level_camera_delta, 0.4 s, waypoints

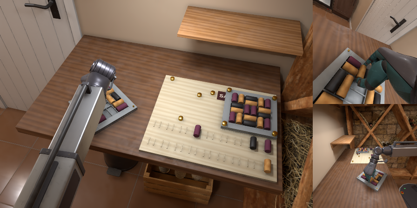R -264 833 771, -1 100 0, -63 0 78, 21, tips 14 16 122, 15 71 123, 7 33 70, -8 29 64, -17 31 57. Base. Camera 1725, 0 75 66, 100 0 0

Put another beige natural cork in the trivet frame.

R500501500500501500503t500498500i500502500m500500500r500500499l501500501 B500500500
